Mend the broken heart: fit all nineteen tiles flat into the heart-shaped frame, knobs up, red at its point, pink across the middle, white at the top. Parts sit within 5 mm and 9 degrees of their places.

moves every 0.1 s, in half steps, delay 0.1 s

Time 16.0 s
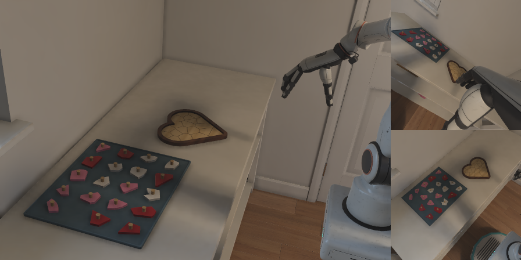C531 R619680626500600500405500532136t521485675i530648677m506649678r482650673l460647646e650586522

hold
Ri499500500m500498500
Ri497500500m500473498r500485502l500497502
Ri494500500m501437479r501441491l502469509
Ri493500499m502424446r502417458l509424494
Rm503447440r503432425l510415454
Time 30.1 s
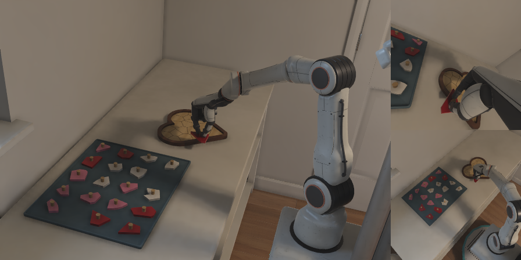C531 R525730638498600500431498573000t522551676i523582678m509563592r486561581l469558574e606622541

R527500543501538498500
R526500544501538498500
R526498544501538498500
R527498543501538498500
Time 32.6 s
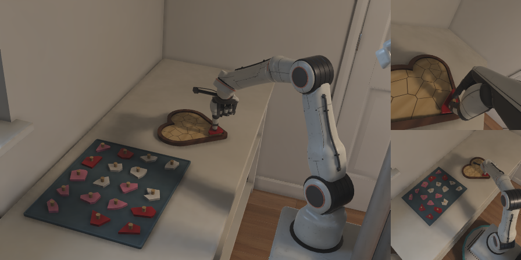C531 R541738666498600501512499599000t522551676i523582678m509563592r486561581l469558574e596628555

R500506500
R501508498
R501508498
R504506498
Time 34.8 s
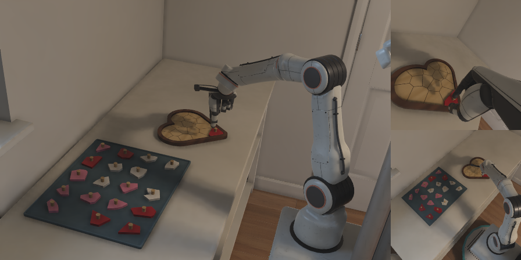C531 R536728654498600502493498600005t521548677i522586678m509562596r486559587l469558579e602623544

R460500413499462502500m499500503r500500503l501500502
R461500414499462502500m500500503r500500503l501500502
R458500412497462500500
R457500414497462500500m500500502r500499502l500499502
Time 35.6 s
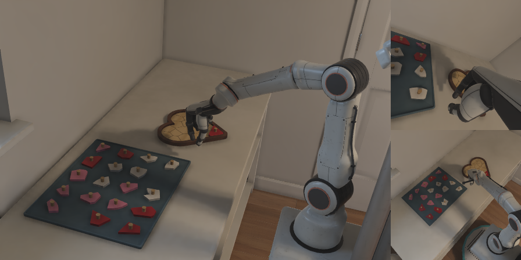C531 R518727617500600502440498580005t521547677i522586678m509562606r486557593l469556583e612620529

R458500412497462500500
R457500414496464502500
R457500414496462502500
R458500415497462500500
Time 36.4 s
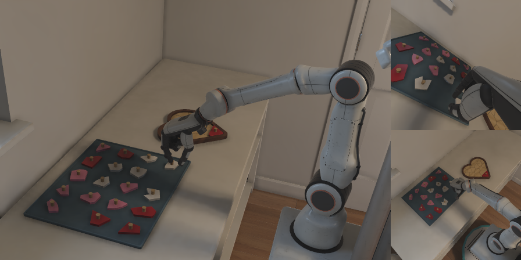C531 R500727579500600502406500535005t521547677i522586678m509562606r486557594l470556584e614619525

R458500412497462500500
R458500415496464502500
R458500415496464502500
R457498414496462502500
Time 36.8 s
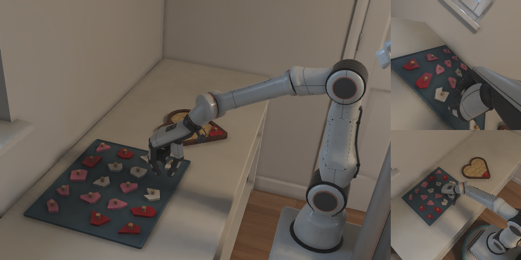C531 R491728560501600502400500507005t521547677i522586678m509562606r486557594l470556584e611620526

R460500413496462502500
R461500417497464500500
R465506425497468500500
R471512438496472502500
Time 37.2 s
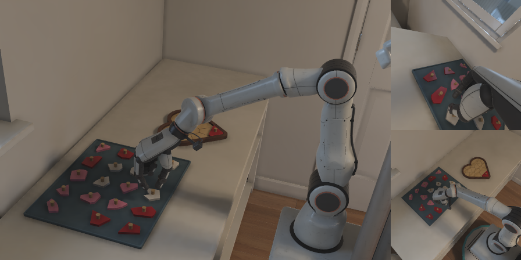C531 R483728544500600502402501482005t521547677i522586678m509562606r486557594l470556584e604620527

R480518461496482502500
R490520481
R499514494497498500500
hold
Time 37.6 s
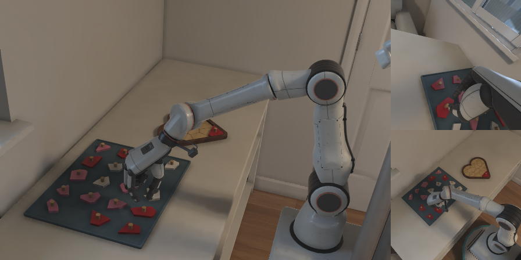C531 R478731532500600501406501465005t521547677i522586678m509562606r486557594l470556584e597622528

hold
hold
hold
R503512505
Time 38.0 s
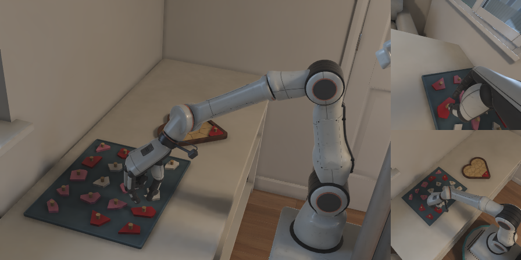C531 R478732532500600500406500465005t521547677i522586678m509562606r486557594l470556584e597622528

R505526509499500502500
R505536507
R505536504
R503532503
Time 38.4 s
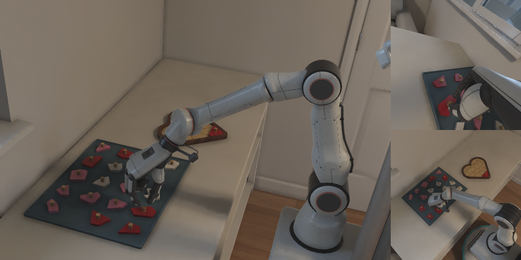C531 R478737533500600500406500465005t521547677i522586678m509562606r486557594l470556584e595622529

R502524501
R502512501
hold
hold
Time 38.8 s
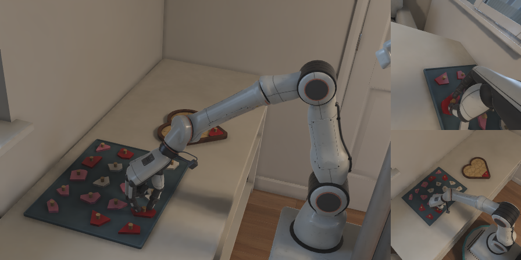C531 R478742534500600500406500465005t521547677i522586678m509562606r486557594l470556584e593623530

Rt500502500i500497500
Rt500505500i500495500
Ri500495500
Rt500499500i501494500
Rt500499500i501493500
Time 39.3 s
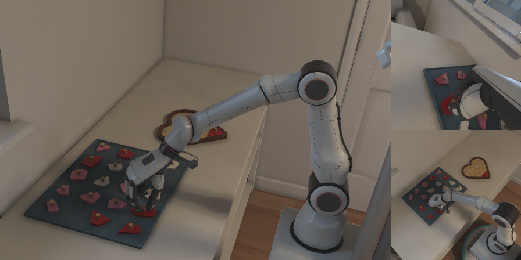C531 R478742534499600500406499465001t521549677i522582679m509562606r486557594l470556584e593623530

Rt500505499i501496499m500500499r500500499
Rt501510498i501494497m500500495r500500496l500501497
Ri501495497l501501496
R504502501i501492498m500500495r500500496
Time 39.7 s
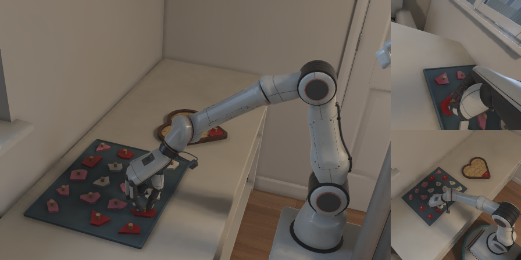C531 R478742534499600500406499465000t521550677i523581678m509562602r486557591l470556582e593623530

R503494500m500500496r500500496l501501497
R503482500m500500496r500500496l500501497
R501462498m500500496r500501496l500501497
R500448500m500500496r500501496l500501497
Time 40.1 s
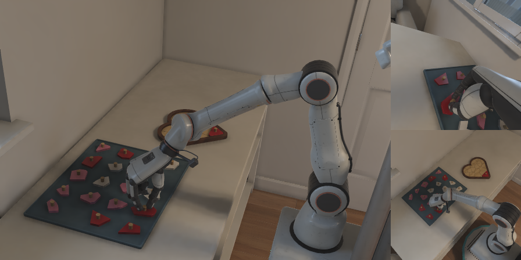C531 R478739534500600500406500465000t521550677i523581679m509562597r486557587l470558578e594623529

R502452501m500500496l500501497
R503466500m500501496r499501497
R503482500
Rr499502498l500500499
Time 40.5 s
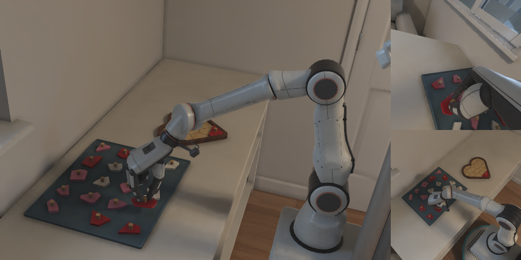C531 R478731533499600500406499465000t521550677i523580679m509563592r486558582l469559575e598622528

hold
hold
R504498511500506500500
R508498522500512500500
R514498537500520500500
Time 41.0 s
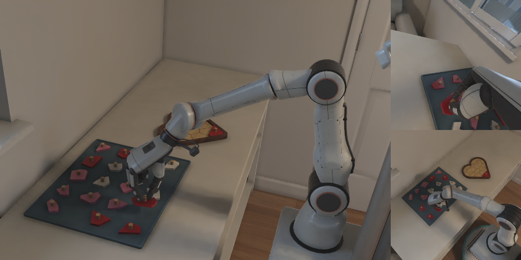C531 R479731534500600500406500467000t521550677i523580679m509563592r485560581l469559574e599622528

R519498549500530500500
R525498559500536500500
R524498563502538501500
R525500564503536500500
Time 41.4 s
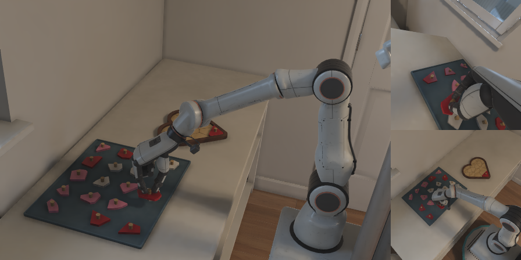C531 R482730544500600499401499487000t521550677i523580679m509563592r485560581l469559574e603621528

R525498564503538500500
R524498563503538500500
R525498564501538498500
R524500566501538498500
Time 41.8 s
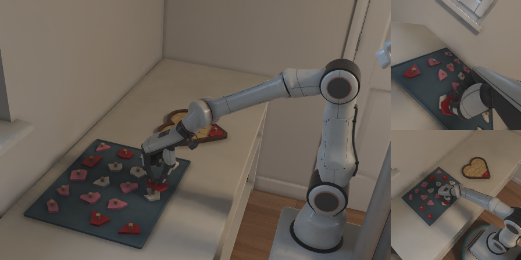C531 R487730558499600499401499516000t521550677i523580679m509563592r485560581l469559574e608620527

R524500566503538500500
R524498566503538500500
R525498564503538500500
R525498564504538498500
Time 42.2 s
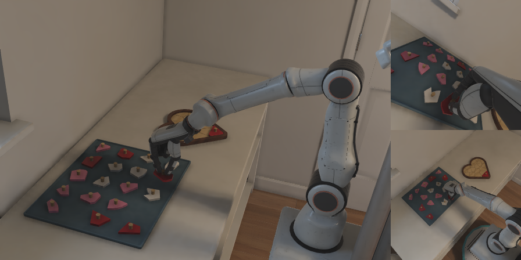C531 R491731571499600499408499540000t521550677i523580679m509563592r485560581l469559574e609620527

R524500566504538498500
R524498566503538500500
R525498564501538498500
R524498566504538498500
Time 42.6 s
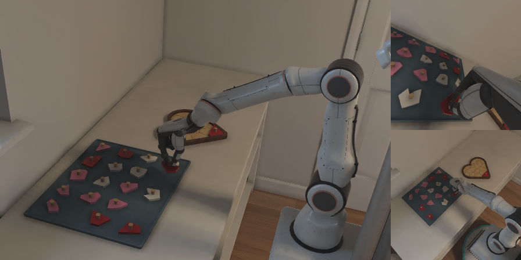C531 R497731586499600499426499567000t521550677i523580679m509563592r485560581l469559574e609620528

R522500564504538498500
R525500564503538500500
R524498566503540500500
R524498566501540498500
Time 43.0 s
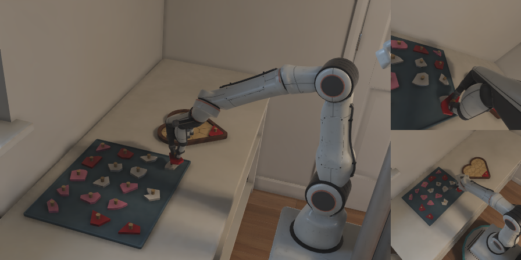C531 R502731600498600500448499585000t521550677i523580679m509563592r485560581l469559574e605620530

R522498564501538498500
R525500564501538498500
R525500564504538498500
R524498563504538498500
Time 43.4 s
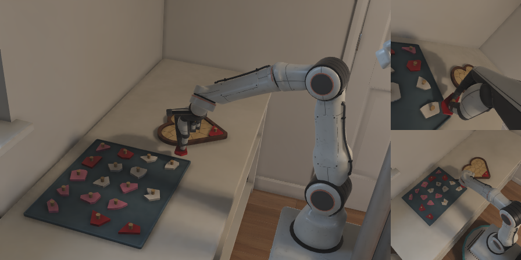C531 R507731615498600500475500597000t521550677i523580679m509563592r485560581l469559574e600622535

R522498564501540498500
R524500563501538498500
R524500563503538500500
R524498563503538500500
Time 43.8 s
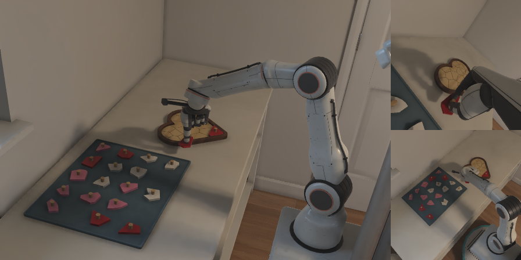C531 R512731629499600501504499600000t521550677i523580679m509563592r485560581l469559574e593624541

R524498566501538498500
R524500563500538500500
R524500563501538498500
R522498562501538498500
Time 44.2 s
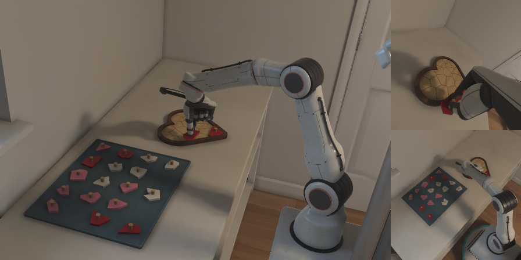C531 R516731643498600501533500594000t521550677i523580679m509563592r485560581l469559574e586629549

R524500563503538500500
R525500561502536501500
R525498564500538500500
R524498563500538500500
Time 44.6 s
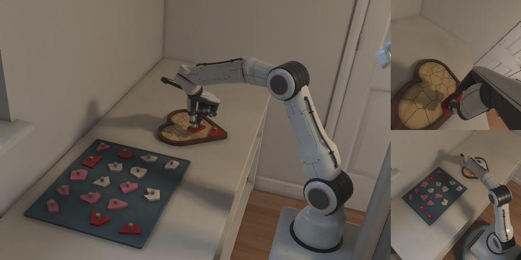C531 R521731657499600502558499581000t521550677i523580679m509563592r485560581l469559574e580636559

R524500563501538498500
R523500560503536500500
R522502559502534501500
R519514549500530500500
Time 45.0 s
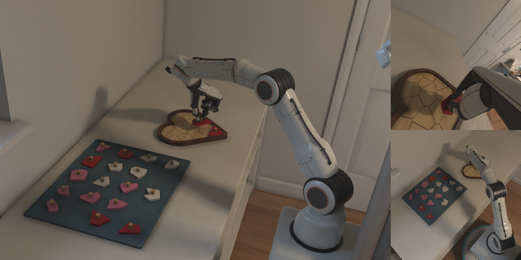C531 R526731671499600502579499561000t521550677i523580679m509563592r485560581l469559574e573648571

R515526538500522500500
R508530519502512501500
R503524505
R500512497
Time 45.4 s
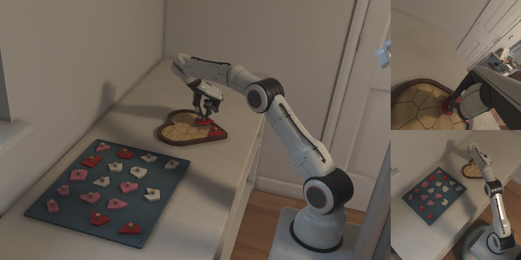C531 R529736680499600502589500546000t521550677i523580679m509563592r485560581l469559574e570660580

hold
hold
R501498498
hold
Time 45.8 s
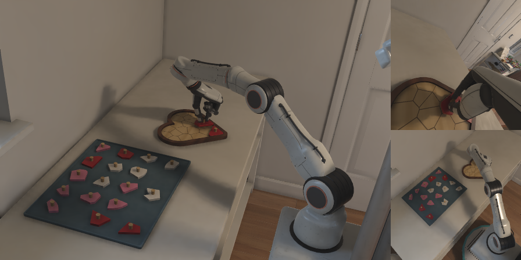C531 R529738680499600503589500546000t521550677i523580679m509563592r485560581l469559574e569660580

hold
hold
hold
hold
R501496496
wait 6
R500498500501500498500
hold
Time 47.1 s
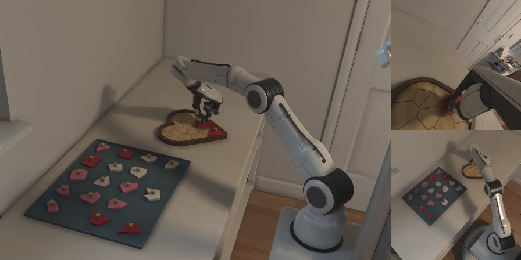C531 R529738680499600503589500546000t521550677i523580679m509563592r485560581l469559574e570659580

R500502500501500498500
R503506500
R501508498
R501508498
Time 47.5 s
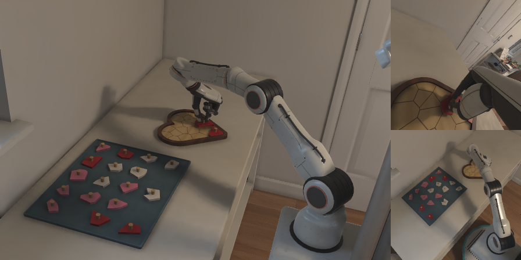C531 R529738680500600503589499546000t521550677i523580679m509563592r485560581l469559574e569660580

R504506498
R507504498
R507500498
R505500497
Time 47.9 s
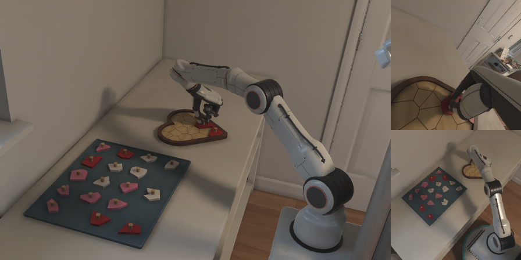C531 R530740680500600503589498547000t521550677i523580679m509563592r485560581l469559574e569660580

hold
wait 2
R501498498t501504499i501496499
R498496499t500499500i500499500
Ri500501500
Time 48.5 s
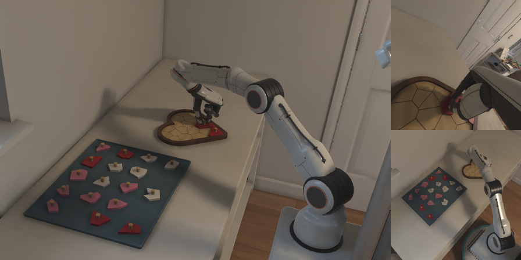C531 R530740680500600504589499546001t522550677i523580679m509563592r485560581l469559574e569660580

R501494498t500499500i500501500
R501482498t500498500i499502500
R501466496t500497500i499503500
R491446480500496500500t500497499i499506499m500500503r500498503l500499502
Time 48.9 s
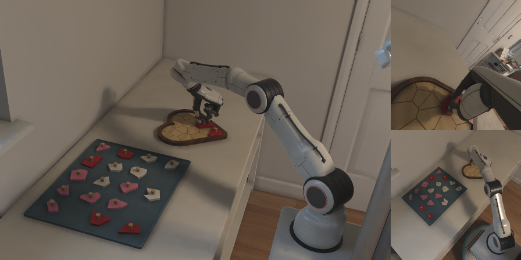C531 R530739680500600503589499546004t521548677i523582679m509563592r485560581l469559574e569660580

R480436461500490500500t500500499i500504499r500498506
R466452434500486500500t500501500m500497507l501497505
R456478415498482499500m500499505l501498505
R449494404500478497500t500501500r500500503l501500503
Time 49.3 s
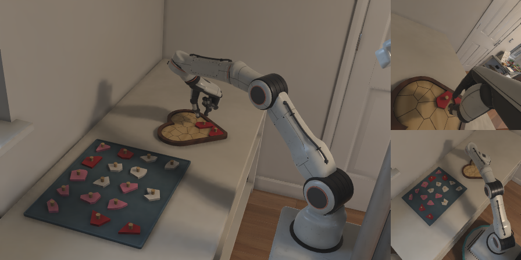C531 R526728672499600504585499552007t521546676i522586678m509562596r486558586l469557577e571652573

R447496403498478499500i500499500m500500503r500500503l501500502
R449498404498478499500m500500503r500500503l501500502
R449498404498478499500m500500503r500500503l500500502
R449498404497478500500m500500503r500500503l500500503
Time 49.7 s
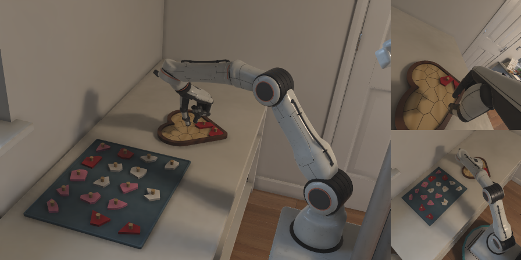C531 R516727654500600503577498564005t521547676i522586678m509562600r486558590l469556581e571642560

R450498406497478500500m499500503r500500503
R449498404497478500500m499500503
R449498404497480500500
R449498407497480500500m500500501
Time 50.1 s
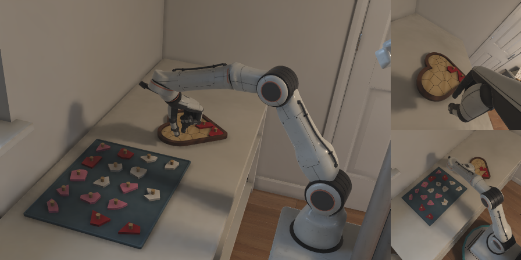C531 R503728630500600503563498578005t521547676i523586678m509562605r486558593l469556584e572637550

R449498407497478500500
R449498404499478502500
R450498406499478502500
R449498407497478500500
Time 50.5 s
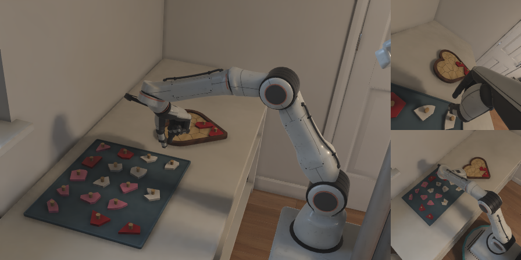C531 R491727610500600503550498587005t521547676i523586678m509562605r486558594l469556584e572634541

R451498408497478500500
R451498408497478500500
R449498407497478500500
R449498407497478500500
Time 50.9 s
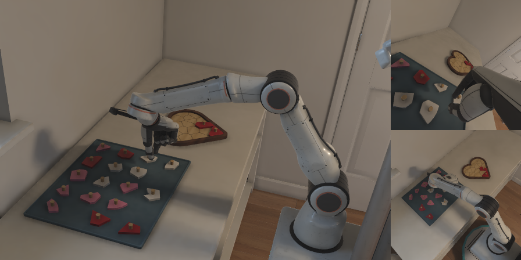C531 R480727589500600502534498594005t521547676i523586678m509562605r486558594l469556584e570634534

R448500406497478500500
R449498407499478502500
R449498407499478502500
R451498408497478500500
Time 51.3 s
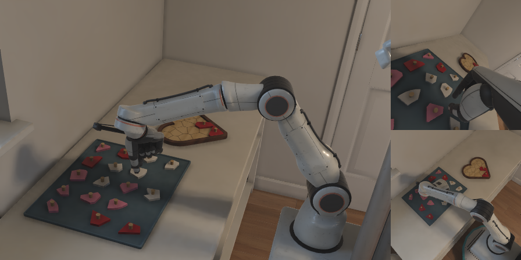C531 R468728568501600502518498598005t521547676i523586678m509562605r486558594l469556584e566636527

R449500407497478500500
R449498407497478503500
R449498407497478503500
R449498407497476500500
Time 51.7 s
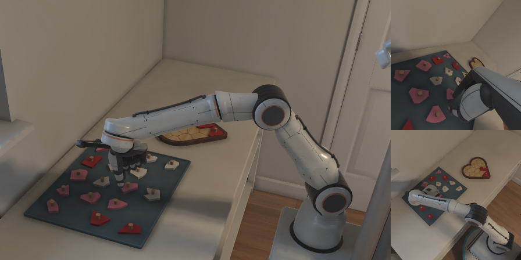C531 R457728547501600502502498600005t521547676i523586678m509562605r486558594l469556584e561640520

R452500413497478500500
R456506421497480503500
R464510437497484503500
R479516462
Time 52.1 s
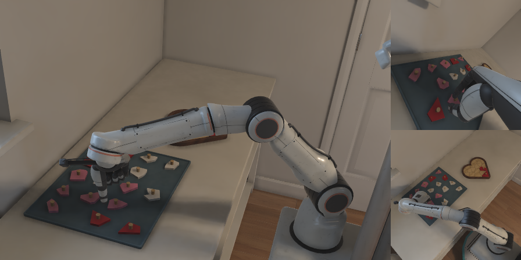C531 R447728530501600501487499599005t521547676i523586678m509562605r486558594l469556584e556645512

R493518487499496502500
R498512499
hold
hold
